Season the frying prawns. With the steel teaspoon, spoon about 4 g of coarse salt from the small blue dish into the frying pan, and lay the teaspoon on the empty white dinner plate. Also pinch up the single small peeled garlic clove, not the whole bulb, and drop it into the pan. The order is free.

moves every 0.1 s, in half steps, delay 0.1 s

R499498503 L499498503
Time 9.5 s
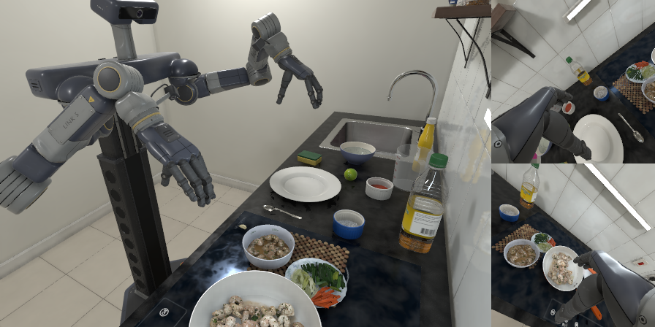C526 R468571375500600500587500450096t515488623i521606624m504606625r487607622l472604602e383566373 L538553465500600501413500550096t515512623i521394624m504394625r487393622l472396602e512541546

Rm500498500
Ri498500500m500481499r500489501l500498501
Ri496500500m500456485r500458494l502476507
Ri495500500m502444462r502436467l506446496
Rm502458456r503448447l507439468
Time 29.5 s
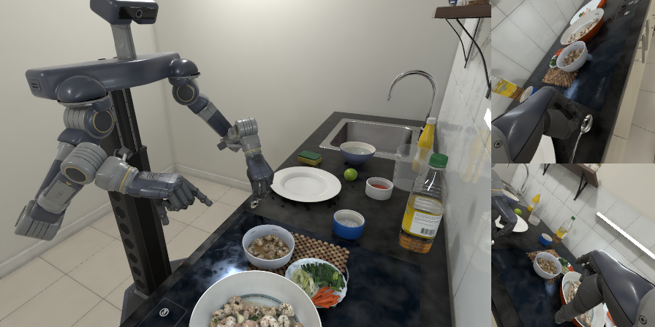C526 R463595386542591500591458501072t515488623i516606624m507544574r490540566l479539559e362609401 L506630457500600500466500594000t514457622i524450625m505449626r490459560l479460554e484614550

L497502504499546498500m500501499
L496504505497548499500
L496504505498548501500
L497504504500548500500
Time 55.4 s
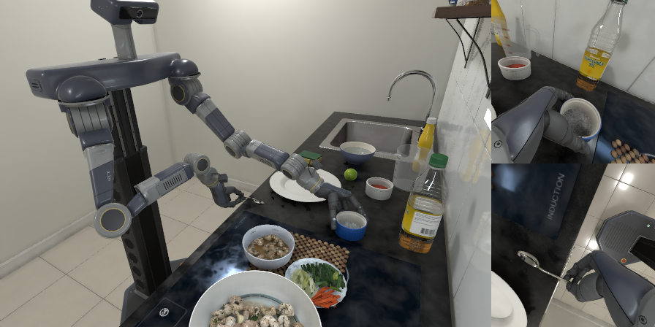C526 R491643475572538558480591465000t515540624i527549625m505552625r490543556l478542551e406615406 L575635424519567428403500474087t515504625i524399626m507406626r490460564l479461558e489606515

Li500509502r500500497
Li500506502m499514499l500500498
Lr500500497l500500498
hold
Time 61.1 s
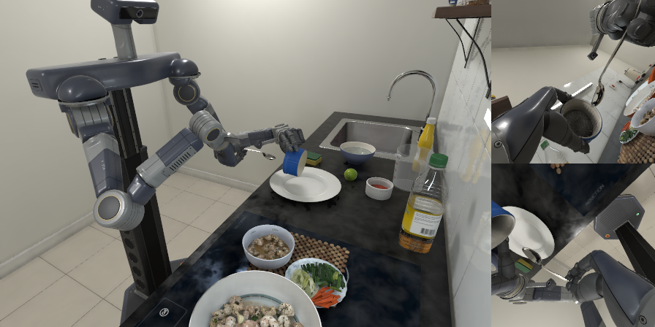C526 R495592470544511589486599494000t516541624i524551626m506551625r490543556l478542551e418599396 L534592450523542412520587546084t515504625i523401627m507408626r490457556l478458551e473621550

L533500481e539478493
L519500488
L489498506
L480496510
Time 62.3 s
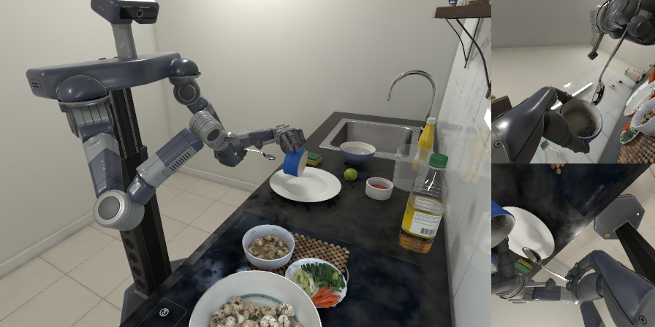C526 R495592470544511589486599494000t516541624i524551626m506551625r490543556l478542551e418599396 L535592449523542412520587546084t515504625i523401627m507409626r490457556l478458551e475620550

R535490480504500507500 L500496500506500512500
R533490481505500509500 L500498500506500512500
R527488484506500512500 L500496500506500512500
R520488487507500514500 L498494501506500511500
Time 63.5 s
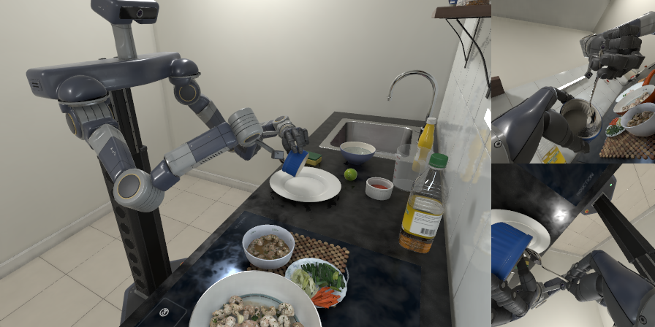C526 R509582462541508591450585515000t516541624i524551626m506551625r490543556l478542551e434586398 L536592449513556418502582556084t515504625i523401627m507409626r490457556l478458551e480616554

R506496495515500524500t505529486i495482491
R504506495509500518500 L497496499
R504508495505500509500
R506506495502500504500
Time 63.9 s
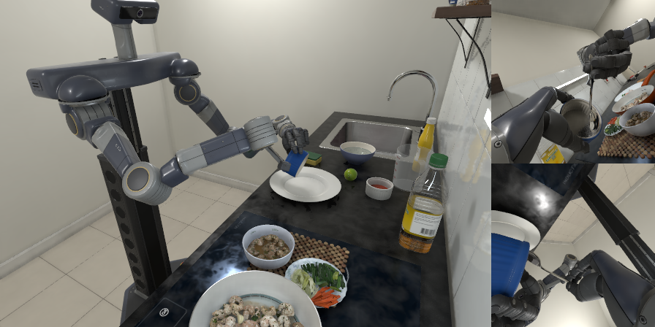C526 R511581460539505592432568525000t515540624i523551625m507551625r490543556l478542551e438583401 L536592449512557419500582558084t515504625i523402627m507409626r490457556l478458551e481615554

R510504493
R513506491t506530485i497484492
R515506490
R515506490
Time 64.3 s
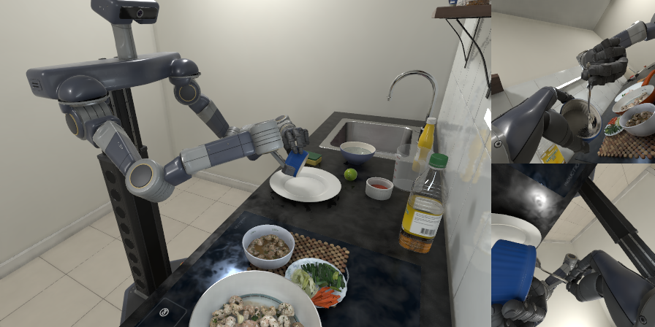C526 R514582459539505592430567526000t515540624i522550625m507552625r490543556l478542551e440582402 L536592449512557419500582558084t515504625i523402627m507409626r490457556l478458551e481615554

R512504492i499485493
R506504495
R500504500497500495500 L496496502498500496500
R493508504494500488500 L495498503496500493500
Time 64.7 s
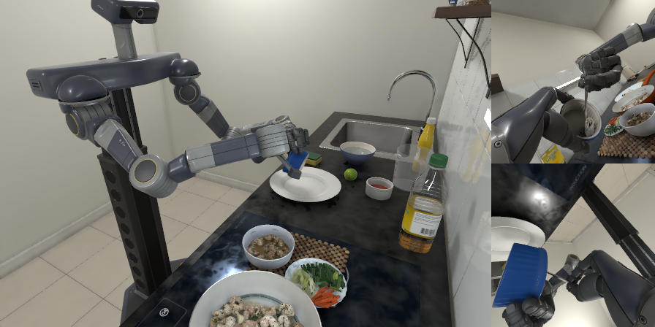C526 R517583457539505592430567526000t514540624i519551625m506552625r490543556l478542551e442580403 L536592449512557419500582558084t514504625i523402627m507409626r490457556l478458551e481615554

R487516505489500479500 L494498501494500488500
R483522506484502473500 L494498501492500484500
R483526506480500465500e469534487 L494498501491500482500
R484530508478500462500 L494500501488500481500
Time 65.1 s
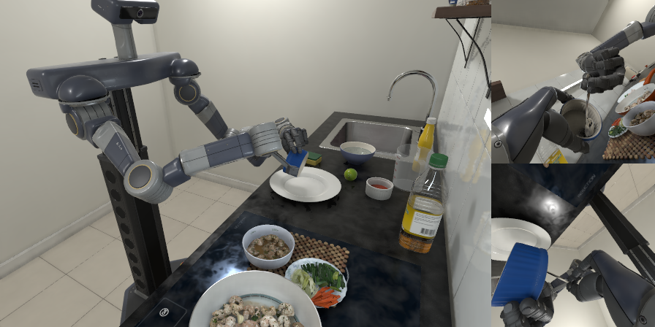C526 R516587458540507591441579520000t514540624i519551625m506551625r490543556l478542551e438583400 L536592449516552416507584554084t514504625i523402627m507409626r490457556l478458551e478617552

R486532507479500464500t505529485i501485493m498484490 L495500503489500483500
R488532506480500465500 L496500502494500488500e495504498
R488530504481500467500 L496498502495500491500
R490526503482500469500 L496498502496500493500
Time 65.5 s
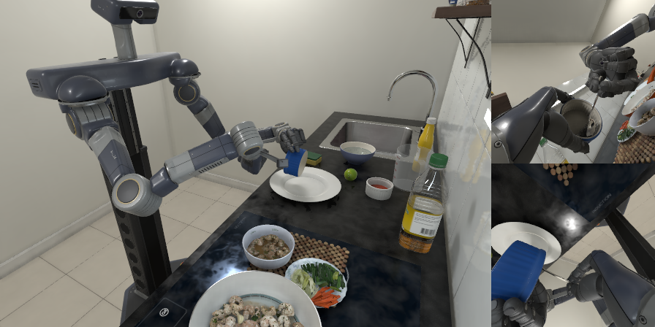C526 R513594459543510590466594505000t514540624i518551625m506551625r490543556l478542551e430591398 L535593449522544413517586548084t514504625i523402627m507409626r490457556l478458551e475620551

R493522504482498469500 L496498500497500495500
R496520502481500467500
R496520502481500467500
R496518502481500467500
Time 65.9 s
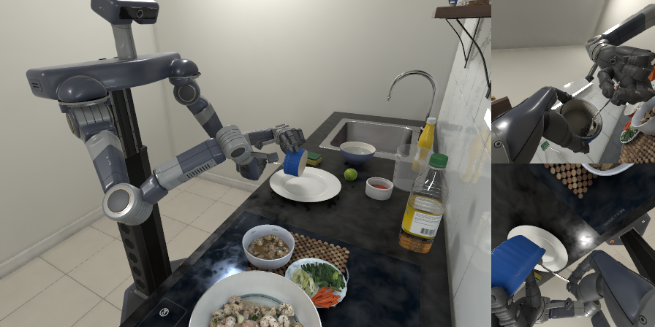C526 R513600460545512588490599491000t514540624i517551625m506551625r490543556l478542551e423596397 L535592449524541412520586546083t514504625i523402627m507409626r490457556l478458551e475620550

R497516499482500469500t504529486 L496498502
R497514499484500470500
R498510501487500475500
R500506500489500483500t503529486i502483492
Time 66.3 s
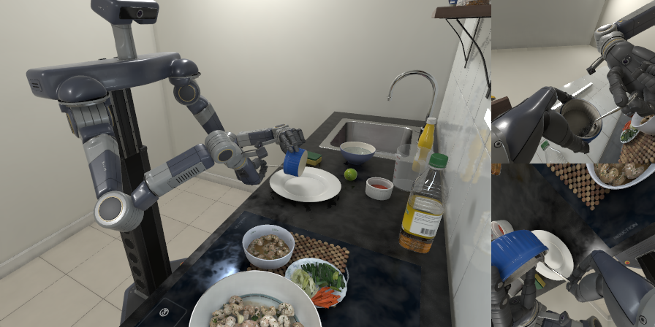C526 R513604460548513587514597478000t515540624i517551625m506550624r490543556l478542551e417601397 L535592450524541412520586546083t514504625i523402627m507409626r490457556l478458551e475620550

R498502501494500492500
L498498501499500498500
Rt500529486i499484493m498486492
hold
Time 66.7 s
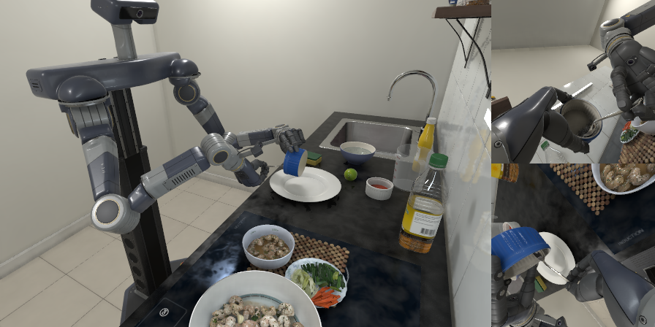C526 R513604459549513586521594473000t516540624i521552626m506550624r490543556l478542551e415603397 L535592450524541412521586546083t514504625i523402627m507409626r490457556l478458551e475620550

Li501504501m499509500
Rt499528486i499482492m498485491
hold
hold
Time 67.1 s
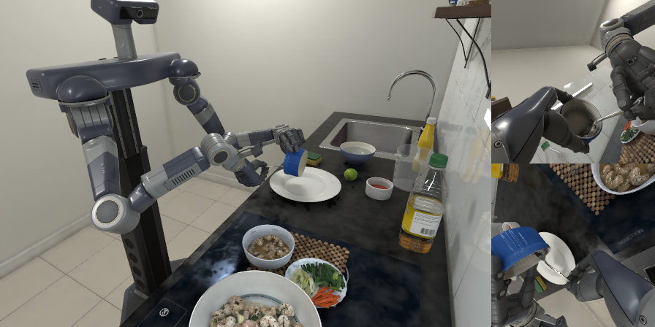C526 R513604459549513586521594473000t516541624i521552626m507550625r490543556l478542551e415603397 L535592450524541412521586546083t514504625i524402627m506409626r490457556l478458551e474620550

Ri496486494
Ri496488494
hold
Ri497485493
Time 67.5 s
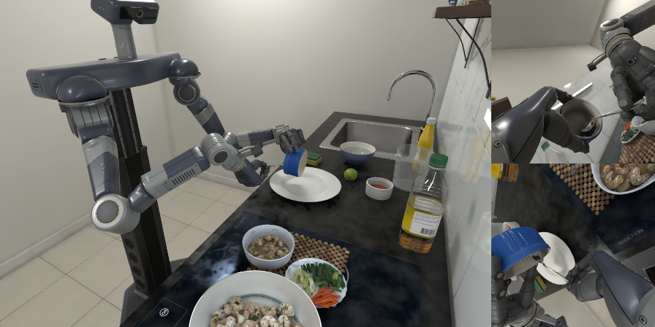C526 R513604459549513586521594473000t515541624i523552626m505551625r490543556l478542551e415603397 L535592450524541412521586546083t514503625i524402627m506409626r490457556l478458551e474620550

hold
Ri495488494
Ri494490495m499484489
hold
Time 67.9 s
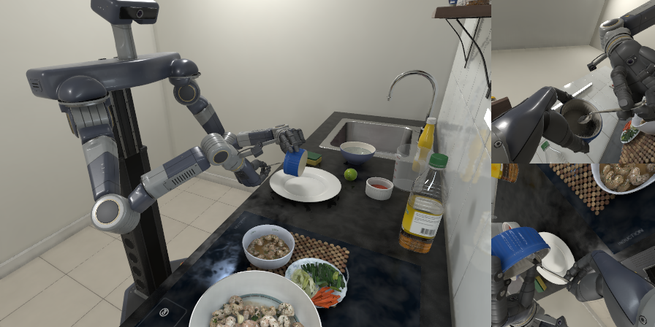C526 R513604459549513586521594473000t514541624i526550625m505552626r490543556l478542551e415603397 L535592450524541412521586546083t514503625i524402627m506409626r490457556l478458551e474620550

Ri495486494m499483489
hold
hold
Rt501527487i497484493
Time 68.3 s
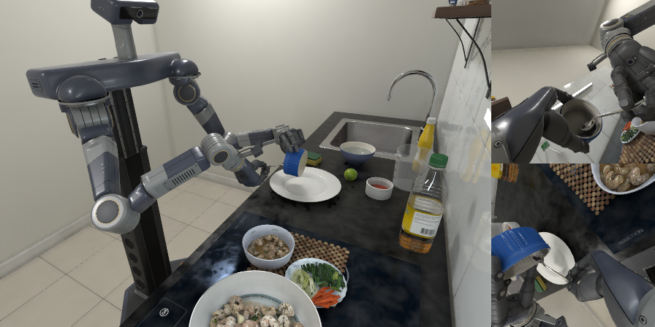C526 R513604459549513586521594473000t514541623i523552626m506552625r490543556l478542551e415603397 L535592450524541412521586546083t514503625i524402627m506409626r490457556l478458551e474620550

hold
hold
Rt502527487i495487494
hold
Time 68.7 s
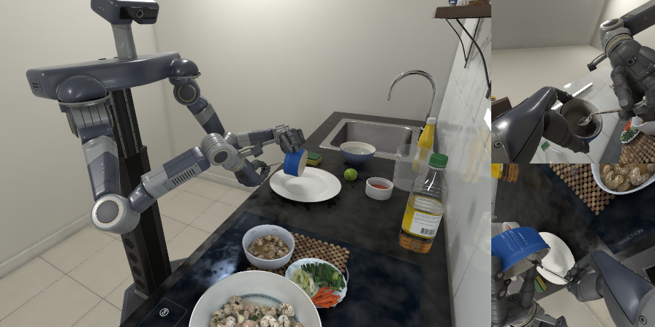C526 R513604459549513586521594473000t514541624i526550625m506552625r490543556l478542551e415603397 L535592450524541412521586546083t514503625i524402627m506409626r490457556l478458551e474620550

hold
hold
Ri496486493
hold
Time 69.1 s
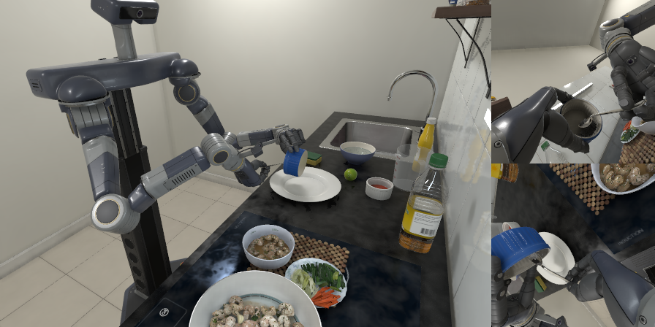C526 R513604459549513586521594473000t514541624i524551625m506552625r490543556l478542551e415603397 L535592450524541412521586546083t514503625i524402627m506409626r490457556l478458551e474620550

hold
Ri498483492m499484490
hold
hold
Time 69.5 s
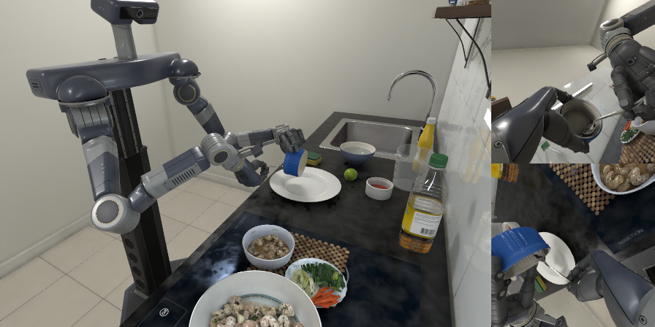C526 R513604459549513586521594473000t514541624i521552625m506551625r490543556l478542551e415603397 L535592450524541412521586546083t514503625i524402627m506409626r490457556l478458551e474620550

Ri496485493
hold
Rt502528486i494488494
Ri493490496
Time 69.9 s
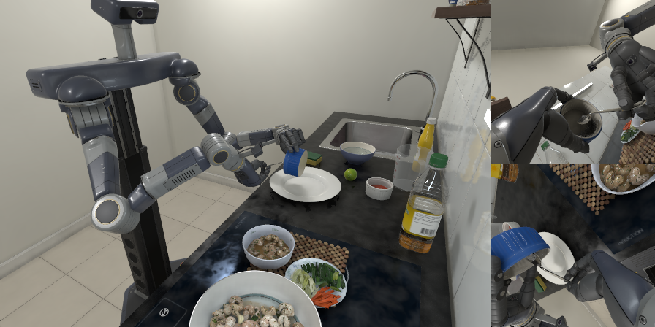C526 R513604459549513586521594473000t514540624i527549625m505552625r490543556l478542551e415603397 L535592450524541412521586546083t514503625i524402627m506409626r490457556l478458551e474620550

hold
Ri496484493
hold
hold
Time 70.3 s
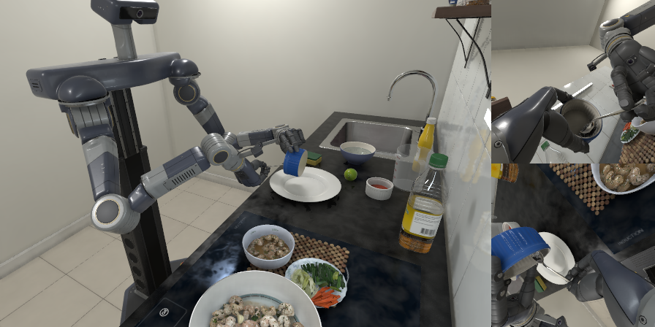C526 R513604459549513586521594473000t514541623i525552626m505552625r490543556l478542551e415603397 L535592450524541412521586546083t514503625i524402627m506409626r490457556l478458551e474620550

Ri493489495m499482489
hold
hold
Rt504528486i494486493m498483489
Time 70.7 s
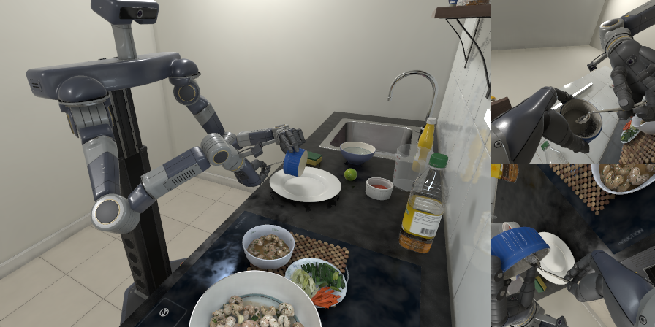C526 R513604459549513586521594473000t514541623i526550625m506552625r490543556l478542551e415603397 L535592450524541412521586546083t514503625i524402627m506409626r490457556l478458551e474620550

Lt501483502i499504501
hold
hold
hold
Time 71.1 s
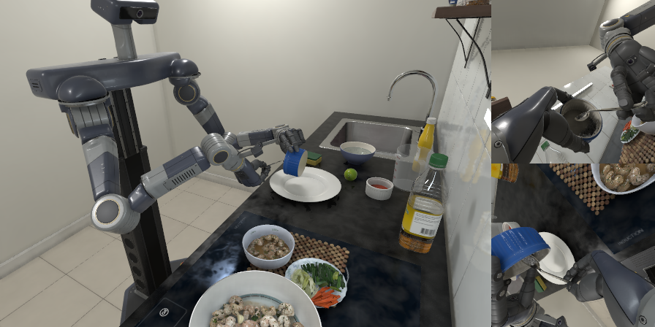C526 R513604459549513586521594473000t514541624i527549625m507552625r490543556l478542551e415603397 L535592450524541412521586546083t515503625i523402627m506409626r490457556l478458551e474620550

hold
hold
hold
Rt505528487m497482489 Lt499484502i500505501
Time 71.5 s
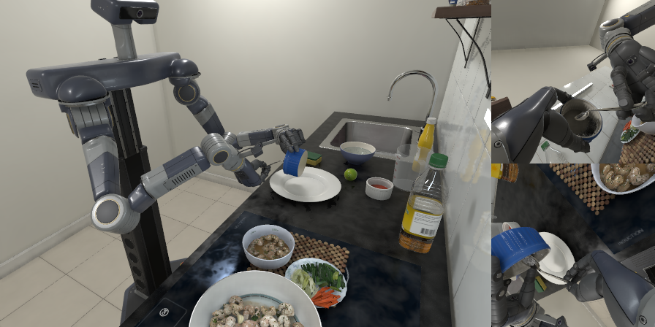C526 R513604459549513586521594473000t514541624i527549625m507552625r490543556l478542551e415603397 L535592450524541412521586546083t515503625i523402627m506409626r490457556l478458551e474620550

R496496502503500501500 L496496500505502497500
R493492504505500504500 L496494497517502494500
R489486506506500511500 L496492497526502489500
R489480506508500516500t506529486i492486493 L496492497529502487500t499482501i501505501m500511499
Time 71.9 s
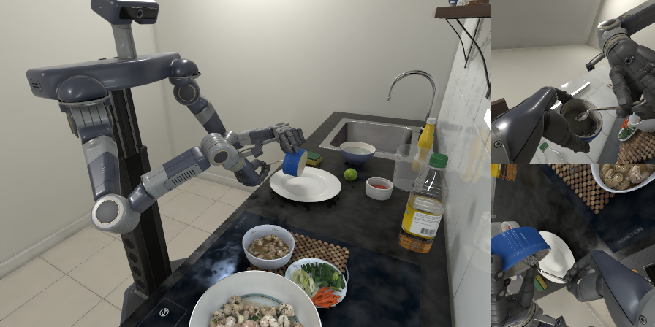C526 R512604460549513586519595475000t515540624i527549625m507552625r490543556l478542551e415603397 L535592449524546414523583551082t515503625i523403627m506409626r490457556l478458551e477619551

R489478506510500520500 L496494497528502490500
R488476506513500520500 L496494497527504491500
R489472506514500522500 L496494497524504494500e541460515
R489470506515498524500 L496494497521502496500
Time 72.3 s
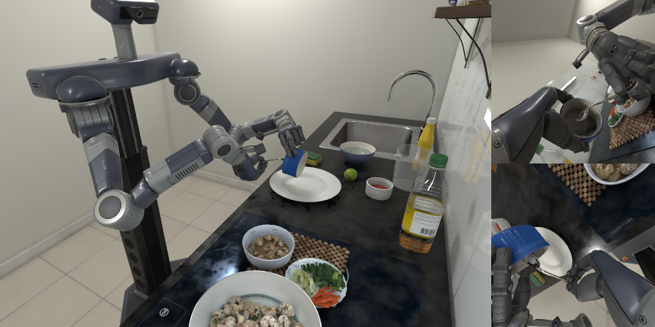C526 R510599461547513587506598482000t515540624i526550625m507552625r490543556l478542551e419599396 L535592449527561425531568567081t515502625i524403627m507409626r490457556l478458551e485612555

R491468505516498526500 L496494497519502497500
R492466502517500529500e530478505 L496494497516504501500
R492464502520500535500 L496494497518504504500
R496460502523500540500 L498496496517502507500
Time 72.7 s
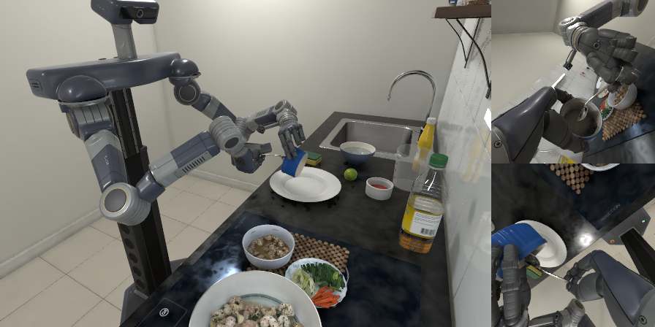C526 R509593462544512589486599494000t515540624i526550625m507552625r490543556l478542551e424594396 L535592449526571435533557575081t515502625i524403627m506409626r490457556l478458551e493604556

R500458500524500542500 L499496498518502509500
R502460499525500543500t507529486i493484492 L499496498516502510500
R504466495524500542500 L499496498513502507500
R508474494522500538500 L497496499507502505500
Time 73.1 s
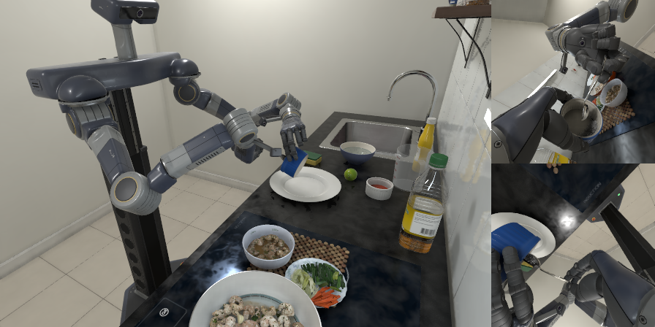C526 R509584462541509591455589511000t515540624i525550625m507552625r490543556l478542551e432587397 L536592448521581444531549582081t515502625i524403627m506409626r490457556l478458551e499597555

R508484494520500535500 L497494499505500504500
R507494496517500529500
R505502497513500520500
R504506495 L496498502
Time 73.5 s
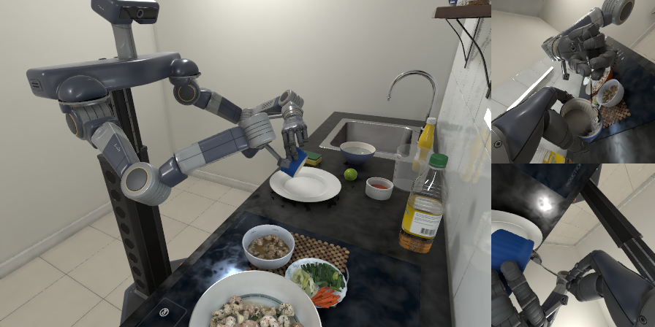C526 R511580461539506592433571524000t516540624i523551625m507551625r490543556l478542551e438583400 L536592448518584448530546584081t515502625i524403627m506409626r490457556l478458551e501594555

R506506495501500502500
R510506493
R512506492
R513508491i496485492
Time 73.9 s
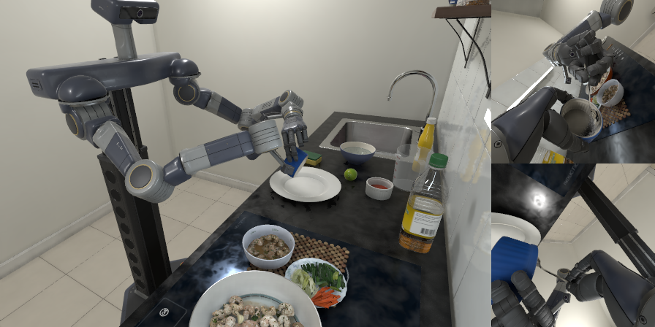C526 R513582459539505592431567525000t515540624i523550625m507551625r490543556l478542551e439582402 L535592448518583448530546584081t514502625i524403627m506409626r490457556l478458551e500594555

R513506491
R510504493
R503504496499500498500
R496506500496500493500i492485492m498484490 L496496500498502496500
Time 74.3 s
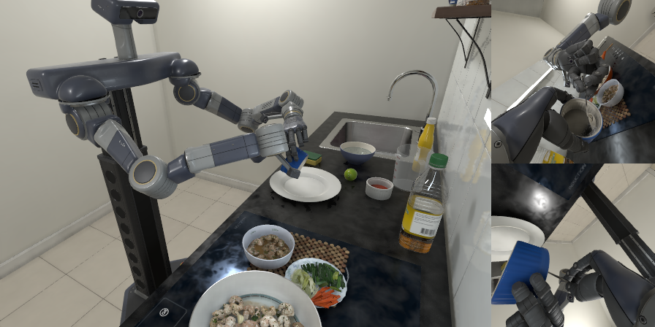C526 R517583457539505592431567525000t516540624i527549625m507551625r490543556l478542551e441580403 L536592448518583448530546584081t514502625i524403627m506409626r490457556l478458551e500594555

R490510503492500484500 L494496501495502491500
R487518505485502476500 L492498502493500486500
R485524506482502469500 L493498504491498482500
R483530506480500465500t508530485i497485493m499484489 L493498504491500482500e485518510
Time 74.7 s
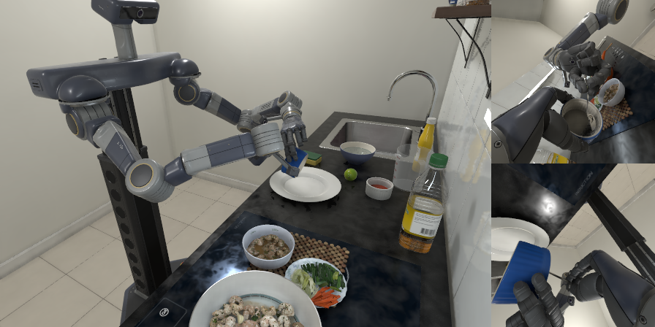C526 R516586458540507592439576521000t515540624i522550625m505551625r490543556l478542551e438583401 L535592448522581445533547582081t514502625i524403627m506409626r490457556l478458551e499597555

R484532508479500464500 L493498504491500482500e486518507
R488532506479500464500 L495500503490500485500t501483502i498505501e485518506
R488530504480498465500t506530485i492484492 L495500503492500488500t502482502m500512499
R490528503482498469500 L496498500496500493500
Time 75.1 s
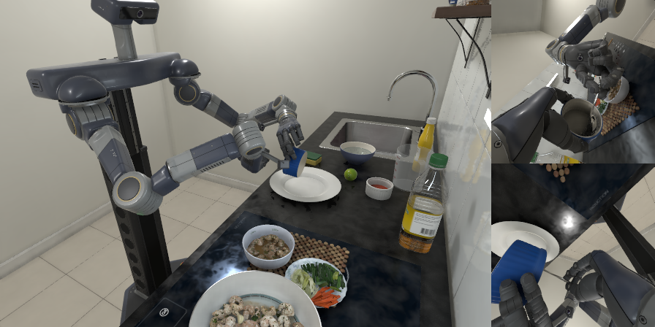C526 R513593459542510590462592508000t516540624i528549625m506551625r490543556l478542551e431589397 L535592449532573439539548578081t514502625i524404627m506409626r490457556l478458551e495601557

R492524502484500473500e473530500 L496498500497500495500
R493522504484500473500
R493520504485500472500i497484492m498484490 L496498502498500496500t499482501
R493518504486500473500
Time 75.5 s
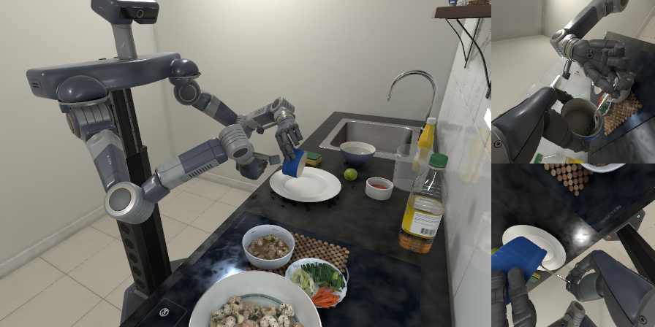C526 R512599460544512589483598495000t515540624i522551625m506551625r490543556l478542551e425595397 L535592448535570438541548577081t516502625i523403627m506410626r490457556l478458551e494603558

R489518506485500476500
R489514506486500478500
R491512505489500479500
R495508503491500482500 Lt498482501i501506501m500511499
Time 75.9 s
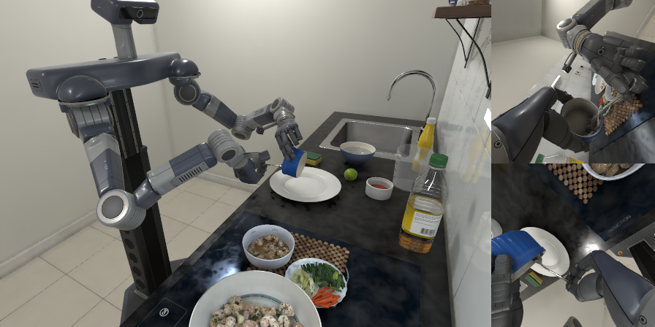C526 R511603461546513588502599484000t516540624i523551625m507551625r490543556l478542551e419600397 L535592449536569437542548577080t516502625i523403627m506410626r490457556l478458551e493603558

R494504501493500486500
R496500500492500488500
R496498502494500492500
R496498502497500495500t504529485m498486491
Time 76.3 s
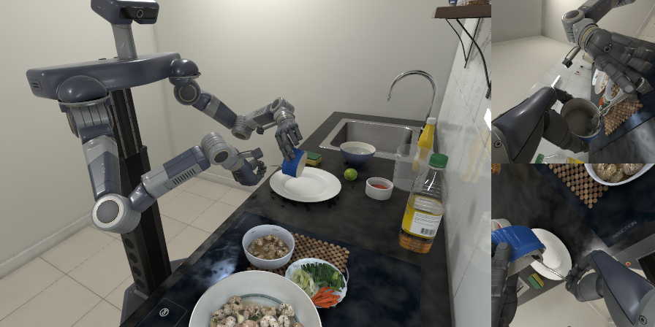C526 R510604461548513587514597478000t516540624i523551625m507550624r490543556l478542551e415603397 L535592449536569437542548577080t514502625i524404627m507410626r490457556l478458551e493603558

hold
hold
hold
hold
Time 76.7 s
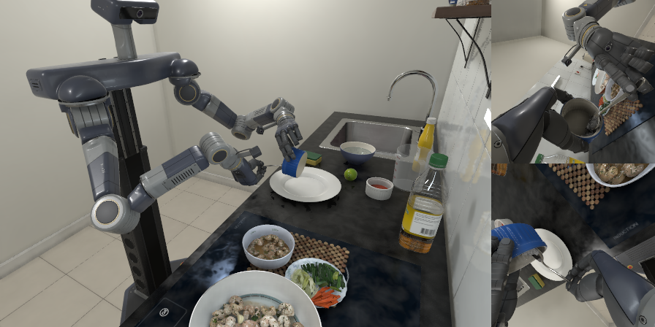C526 R510604461548513587516596477000t516541624i523552626m506550625r490543556l478542551e415603397 L535592449536569437542548577080t514502625i524404627m507410626r490457556l478458551e493603558

R497498499
hold
hold
hold
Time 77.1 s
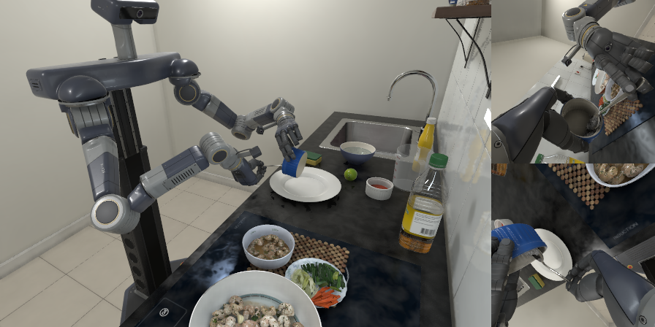C526 R510604461548513587516596477000t516541624i523552626m506550625r490543556l478542551e415603397 L535592449536569437542548577080t514502625i524404627m507410626r490457556l478458551e493603558

hold
hold
R503506496493500486500
R508512494484500474500 L496498502498500501500
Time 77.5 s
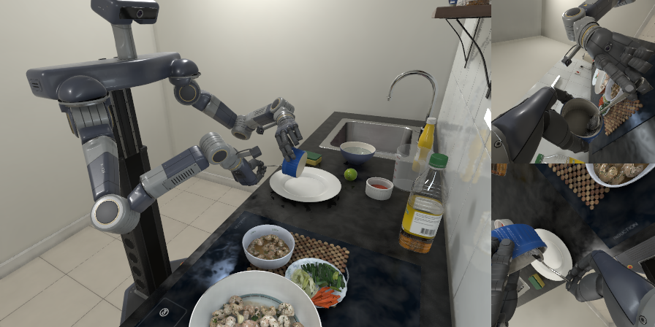C526 R510604461548513587516596477000t516541624i523552626m506550625r490543556l478542551e415603397 L535592449536569437542548577080t514502625i524404627m507410626r490457556l478458551e493603558

R508512494484500473500t503528486 L496498502496500502500
R508508494486500473500 L498498501495500503500
R510508493488500477500 L498498501494498505500
R509508495488500481500 L499498503492498506500
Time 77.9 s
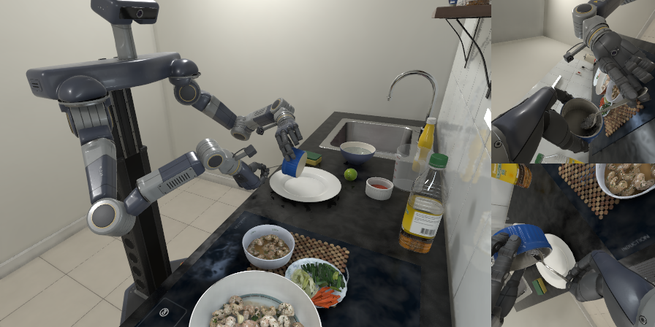C526 R513607459551513585534588467000t516541624i523552626m506550625r490543556l478542551e410607398 L535592449535568436541551576080t514502625i524404627m507410626r490457556l478458551e492604557

R506506495490500485500 L499498503490500507500
R503504496494500489500 L499498503488500508500
R501504497496502493500 L499498503487498509500
R500502500 L499500503484498513500
